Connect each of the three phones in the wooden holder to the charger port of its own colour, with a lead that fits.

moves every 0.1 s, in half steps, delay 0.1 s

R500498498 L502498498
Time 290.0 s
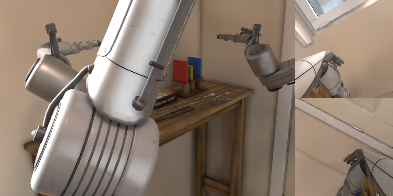C519 R570550548440483578579503561103t509490633i525612635m507613635r489613631e649534458 L452539454548487587586488450104t509510633i525388635m506387635r489387631e484545319

Li499500500m500502500
Li497500500m499521498r499511501
R502498498 Li494500500m499547484r499545493
Li493500500m500559458r500563468
Lm501542454r501554443
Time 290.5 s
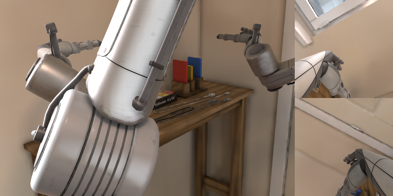C519 R570550548440483578579503561103t509490633i525612635m507613635r489613631e649534458 L452539454548487587586488450088t509510633i520388635m506423627r487417630e484545319

Li497500500m501518466r502526449
hold
Lm500501493r500500492
Lm500500495r500499498
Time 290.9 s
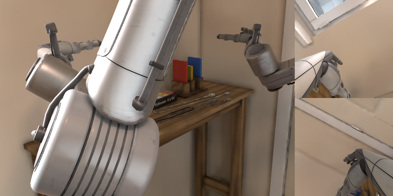C519 R570550548440483578579503561103t509490633i525612635m507613635r489613631e649534458 L452539454548487587586488450073t509510633i516388634m506453585r489457573e484545319

Ri499500500m500498500
Ri497500500m499479498r500489501
Ri494500500m498453484r499455493
Ri493500499m500441458r499437468
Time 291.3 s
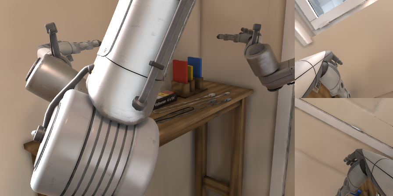C519 R570550548440483578579503561100t509490633i523612635m506600635r489606632e649534458 L452539454548487587586488450074t509510633i516388634m506453580r489456572e484545319

Rm501458454r500446443
Rm502482466r501475449
Rr501494476
Rm500498493r501499493
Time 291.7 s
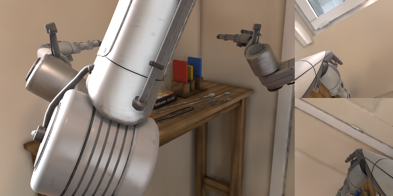C519 R570550548440483578579503561074t509490633i517612634m506548586r488543576e649534458 L452539454548487587586488450074t509510633i516388634m506453580r489456572e484545319

Rm500500495r501500497
Rt500503501i499497501 Lt500497500i500505501
R502498496t501506501i499490502r500501498 L498500496t501494501i500508501
R504500492t501509500i499487501 L496500492t501491501i500510501
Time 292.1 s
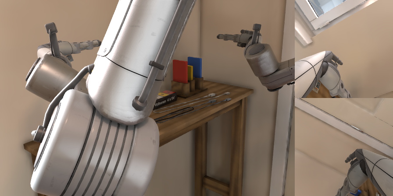C519 R570550548440483578579503561071t509491633i516611634m507547580r490543572e649534458 L452539454548487587586488450070t509508633i516391635m506453580r489456572e484545319

R504500492t502510500i500487500 L498498492t502490500i500510500
Rt501510500i500489500 Lt502490500i500510499
Rt501510500i500490500 Lt502490498i500511496
Rt502510500i500490500 Lt502490495i500510492
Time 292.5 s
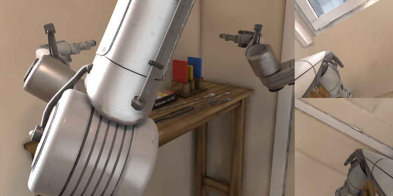C519 R570550547440483578579503561051t511504634i516594635m507547580r489544571e650534457 L452539453548487587586488450051t511496634i516405635m506453580r489456572e484544318

Rt501510500i500489500 Lt503490492i500510490
Rt501510500i500489500 Lt502490490i500510492
R502496496t501510500i500489500 Lt502490493i500510496
Rt501509500i500495500 L502498496t502491496i501510499
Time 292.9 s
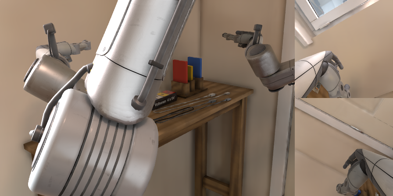C519 R570550547440483578579503561032t513516634i516581635m507547580r489544571e650534457 L452539454548487587586488450031t514482624i517419624m506453580r489456572e484544318

Rt501507500i500495500 Lt501493499i501510500
R502498498t501508500i500496500 L502498496t501495500i501505500
Rt500505499i501491498r500500499 Lt501496500i501505500
Rt500499500i500499500r500499500 Lt500496500
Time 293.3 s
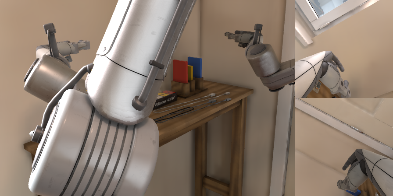C519 R571550547440483578579503561019t514525634i516575635m507547580r489544571e650534457 L452539453548487587586488450018t516474622i518428624m506453580r489456572e484544318

Rt500500501i500499500r500499500 L500498498t501496500i500502500
Rt500502500i500499500r500500501 Lt501495500
Rt502524493i503478493m500500498r500501498 L498500496498496504500t500496499i500505498m500500499r500500499
Rt500502500i499500501m500499500r500501500 L492504490494488512500t500499500i500501500m501500500
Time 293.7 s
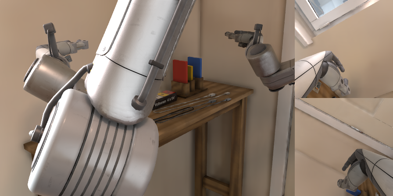C519 R571550547440483578579503561015t515527634i517571635m507547580r489543572e650534457 L452539453548487587586489451011t516469622i518430624m506453580r489456572e484544318

Ri499506502m500500501 L487510482487478520500t500499500m500500501
Rt498490503 L481520469477470525500m500500501
L473528453469464529500i500499500e574520486
Rt500499500 L470538433457462531500e594524487
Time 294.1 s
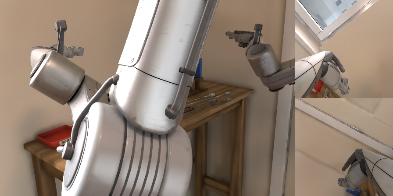C519 R571550547440483578579503561014t515529634i517572636m507547581r489544571e650534457 L447543449532506595595498468009t517468622i518431624m507453580r489456571e491547316

L473548411445464530500e605520485
L478556387437468528500e611514486
L488562368429472522500e612508488
L505562352425480516500e610504490
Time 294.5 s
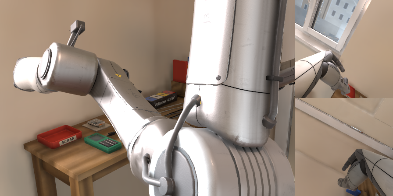C519 R571550547440483578579503561015t515529634i517572636m507547581r489544571e650534457 L440556427503549587599510491009t517468622i518431624m507453580r489456571e512550312

L519556349428488508500e604498493
L531550355434494500500e592492497
L538538371442498494500e576490498
L537528397454500493500e558492502
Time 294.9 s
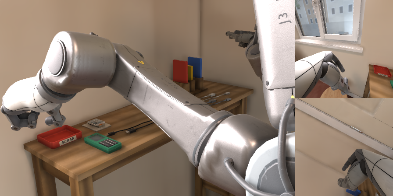C519 R571550547440483578579503561015t515529634i517572636m507547581r489544571e650534457 L445569395495585552599510493009t517468622i518431624m507453580r489456571e535550310

L528516429468502493500e538494503
L517508463482502495500e518496503
Le504500502
L500500498
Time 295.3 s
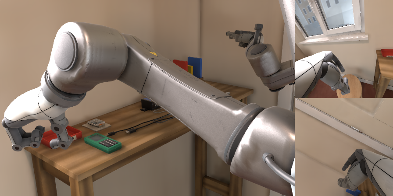C519 R571550547440483578579503561015t515529634i517572636m507547581r489544571e650534457 L450572381498594535599505491009t517468622i518431624m507453580r489456571e544548310

hold
R500498498
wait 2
L498502500
hold
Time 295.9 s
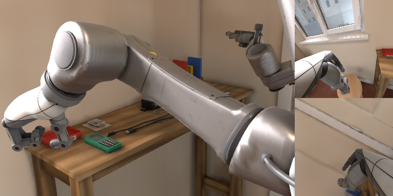C519 R571550547440483578579503561015t515529634i517572636m507547581r489544571e650534457 L450572381499594535599505491009t517468622i518431624m507453580r489456571e544548310

hold
hold
hold
R498502502496500506500
R490510510489500516500e488508506
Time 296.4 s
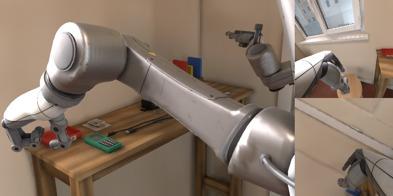C519 R571550547440483578579504561015t515529634i517572636m507547581r489544571e650534457 L450573381499594535599505491009t517468622i518431624m507453580r489456571e544548310

R481520515479502529500e480514511
R471532521469502541500e470520513
R457544521460504553500e462524515
R443554518452504562500e453528519
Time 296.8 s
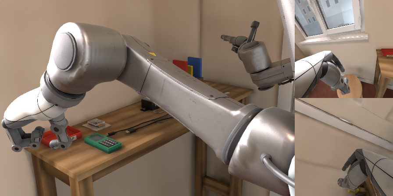C519 R566556551446483582575535557015t515529634i517573636m507547581r489544571e646537459 L450573381499594535599505491009t517468622i518431624m507453580r489456571e544548310

R426564510446502568500e449528520
R406570497440502572500e443528522
R391570482434504572500e439528526
R377566464432502570500e437526526
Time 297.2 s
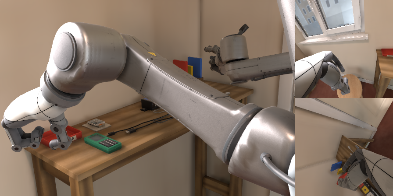C519 R549571553454493589543586529015t515529634i517573636m507547581r489544571e634543463 L450573381499594534599505491009t517468622i518431624m507453580r489456571e544548310

R368558448430500568500e439520526
R366544438432500562500e441516526
R374530430436498552500e445512524
R388518428443498542500e453510523
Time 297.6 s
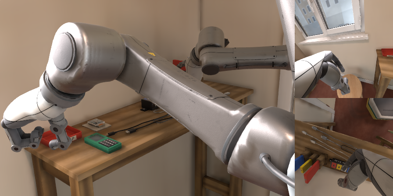C519 R520584541454515588496598481015t515529634i517573636m507547581r489544571e621548468 L450573381499594534599505491009t517468622i518431624m507453580r489456571e544548310

R408508433451496534500e461506521
R430502446463496525500e473502517
R457498463476496515500
R483498483488498508500
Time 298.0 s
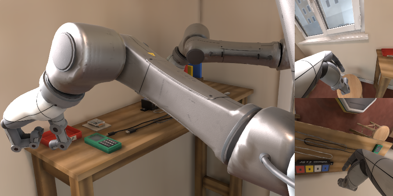C519 R500586528447531579475583450015t515529634i517573636m507547581r489544571e611550471 L450573381499594535599505491009t517468622i518431624m507453580r489456571e544548310

R498498496
hold
hold
hold
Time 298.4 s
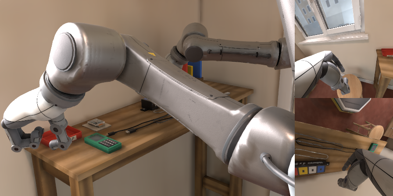C519 R499586526446533578473581448015t515529634i517573636m507547581r489544571e610550472 L450573381499594535599505491009t517468622i518431624m507453580r489456571e544548310

hold
hold
R502500500
hold
R502498500
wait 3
R496502492496500502500
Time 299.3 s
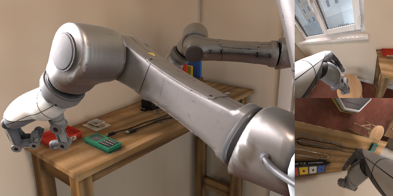C519 R499586527446533578473581448015t515529634i517573636m507547581r489544571e611550472 L450573381499594535599505491009t517468622i518431624m507453580r489456571e544548310

R485508474486498506500
R468514449474498509500
R448518422460498515500
R433518396445498518500
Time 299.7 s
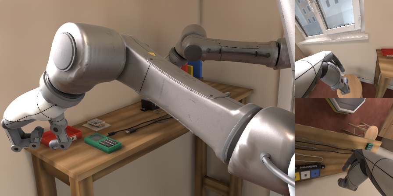C519 R496589521444539574471574439015t515529634i517573636m507547581r489544571e609551471 L450573381499594535599505491009t517468622i518431624m507453580r489456571e544548310

R422512367433496520500
R417500343423492520500
R416480323415490519500e456506501
R422460311409488515500e452506500
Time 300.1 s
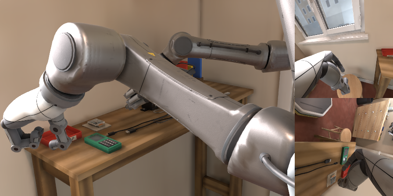C519 R479592493436560549465534413015t515529634i517573636m507547581r489544571e601553469 L449573381499594535599505491009t517468622i518431624m507453580r489456571e544548310

R432440308408486511500e450506496
R444422312410484507500e450504496
R462408325414480503500e452502496
R475402343422480502500e454500497
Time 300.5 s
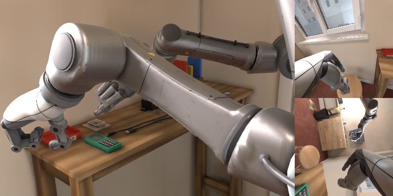C519 R464581450429570498472470409015t515529634i517573636m507547581r489544571e590554467 L449573381499594535599505491009t517468622i518431624m507453580r489456571e544548310

R486406371432480498500e460500497
R495414398442480496500e464500497
R502430424456484497500e472498499
R504452450470488499500e482498499
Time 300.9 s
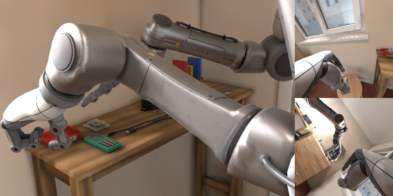C519 R460561419434560455482429432015t515529634i517573636m507547581r489544571e582555465 L449573381499594535599505491009t517468622i518431624m507453580r489456571e544548310

R503474476484494499500
hold
hold
hold
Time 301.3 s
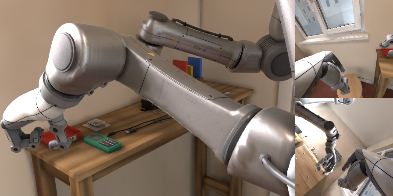C519 R460555412437554444484420442015t515529634i517573636m507547581r489544571e580554465 L449573381499594535599505491009t517468622i518431624m507453580r489456571e544548310

B500500498
B502499491
B503498479
B505496468
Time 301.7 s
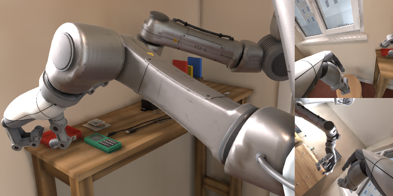C519 R460554415436554445483420442015t515529634i517573636m507547581r489544571e580554465 L449573383499594535599505489009t517468622i518431624m507453580r489456571e543548311

B507495458
B509494448
B509494439
B510493433
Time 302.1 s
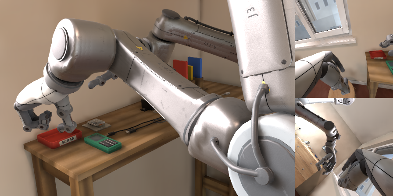C519 R464555433429554455475420445015t515529634i517573636m507547581r489544571e589554466 L449573404504594534597505475009t517468622i518431624m507453580r489456571e533548318

B511492428
R504498498 B512491424
B512491422
B512491422
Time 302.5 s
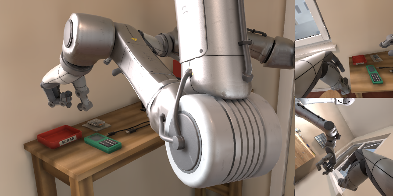C519 R475555461421554472463420452015t515529634i517573636m507547581r489544571e604554466 L454573436512594533589505454009t517468622i518431624m507453580r489456571e517548333

B512491424
B511492427
B510492433
B509493439
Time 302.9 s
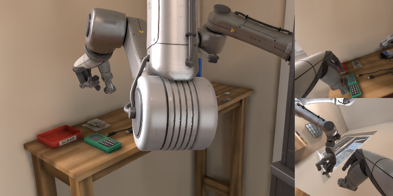C519 R493555487416554490454420461015t515529634i517573636m507547581r489544571e619554462 L466573467519594529576505436009t517468622i518431624m507453580r489456571e505548353

B508494448
B507496457
B505497468
B503498478
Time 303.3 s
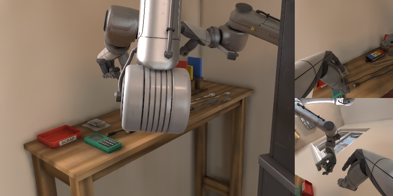C519 R508555501416553503448420469015t515529634i517573636m507547581r489544571e630554457 L478573485523594526566505425009t517468622i518431624m507453580r489456571e499548368

B502499490
hold
hold
hold
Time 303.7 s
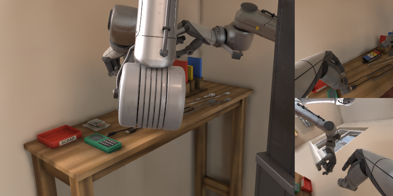C519 R511555503416554505448420470015t515529634i517573636m507547581r489544571e632554456 L481573489524594525564505423009t517468622i518431624m507453580r489456571e498548372

hold
hold
R502502498 L502502498
R502512498e500514500 L502512498e500514502
R502528498e500532502 L502528498e500532502
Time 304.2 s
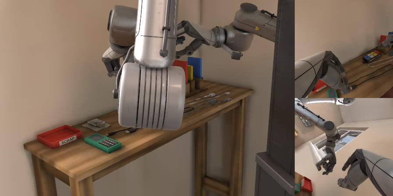C519 R510555503416554505448420470015t515529634i517573636m507547581r489544571e632554456 L481574489524594525564505423009t517468622i518431624m507453580r489456571e498548372

R502544498e500542500 L502542498e500542500
R500550498e498542500 L500550500e502542500
R500548498e498542500 L500548500e502542500
R502542498e500542500 L502540498e500542500
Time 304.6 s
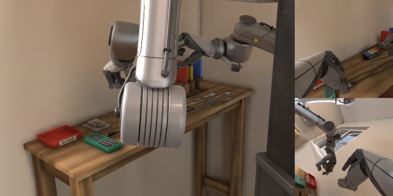C519 R510565503416554505448420470015t515529634i517573636m507547581r489544571e632562456 L480584489524594525564505423009t517468622i518431624m507453580r489456571e498556371

R502534498e500542502 L502534496e498542500
R502522498e500538504 L502524498e496540504
hold
hold
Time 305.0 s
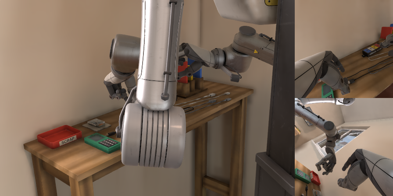C519 R510572503416554505447420470015t515529634i517573636m507547581r489544571e632571456 L481590489524594525564505423009t517468622i518431624m507453580r489456571e498565371

hold
hold
hold
R490514494e502498512 L492512502
R476530487500498500500e505494524 L484528503
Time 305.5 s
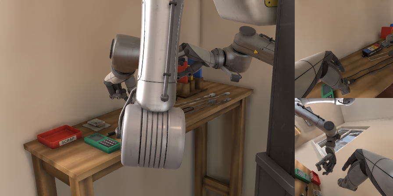C519 R510572503416554505448420470015t515529634i517573636m507547581r489544571e632572456 L481590489524594525564505423009t517468622i518431624m507453580r489456571e498565372

R467546481e501492532 L476544507
R463552477500498502500e497492534 L472556509500502500500
R469546481e493494530 L474562507
R478532487e487496516 L482560503
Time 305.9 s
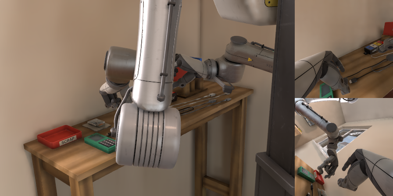C519 R503581499415553504448420470015t515529634i517573636m507547581r489544571e632570462 L476599490524594525563504423009t517468622i518431624m507453580r489456571e495565372

R488516492e490500504 L488548502
Re496500502 L494532500
L498514500
hold
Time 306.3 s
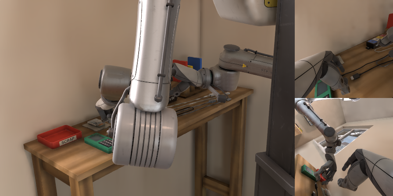C519 R500586498415553504449420469015t515529634i517573636m507547581r489544571e630570464 L472610491524594525563504422009t517468622i518431624m507453580r489456571e494566373

R502498498
L502498498
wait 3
L504498498
hold
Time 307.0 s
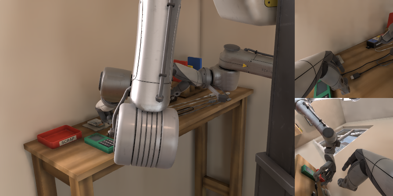C519 R500585498415553504449420469015t515529634i517573636m507547581r489544571e630570464 L472611491524594525563505423009t517468622i518431624m507453580r489456571e495566373

hold
hold
L514502510
L525508521
L533518525e513510522
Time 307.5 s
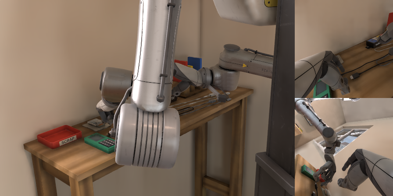C519 R500585498415553504449420469015t515529634i517573636m507547581r489544571e630570464 L474611492524594525563505423009t517468622i518431624m507453580r489456571e496566374

L533526523e501508520
L520526513e500504512
L506522504e502502506
L500512498e502500502
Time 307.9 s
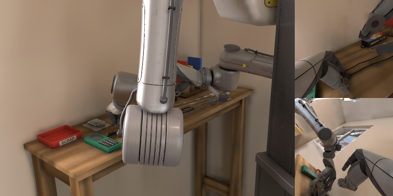C519 R500585498415553504449420469015t515529634i517573636m507547581r489544571e630570464 L479616497524594525563504423009t517468622i518431624m507453580r489456571e498568378

hold
hold
Lt500499501i500502500
Lt500496501i500505500
hold
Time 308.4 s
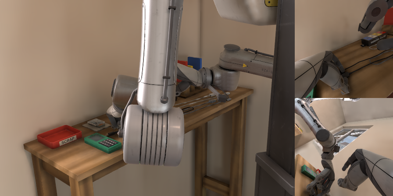C519 R500585498415553504449420469015t515529634i517573636m507547581r489544571e630570464 L479618497524594525563505423009t517467622i518431624m507453580r489456571e498568378

Lt501495500i501505500
L502502500t500499500i500501500
Lt500496499i500504498m500500499
Lt501493497i501508496m500500497r500500497
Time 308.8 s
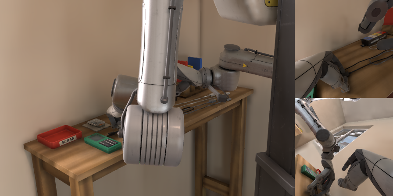C519 R500585498415553504449420469015t515529634i517573636m507547581r489544571e630570464 L479618497524594525563505423004t517464622i519435624m507453580r489456571e498568378

Lt501490497i502510495m500500496
Lt501491497r500500497
Lt501490497m500500497r500500497
Lt501490497m500500497r500500497
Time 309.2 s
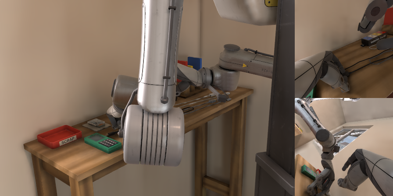C519 R500585498415553504449420469015t515529634i517573636m507547581r489544571e630570464 L479618497524594525563505423002t517463622i519436623m507453576r489456568e498568378

Lt501491497m500500497r500499497
Lt501491497m500500497r500499497
hold
L500498500t501491498i501508497m500500497r500499497
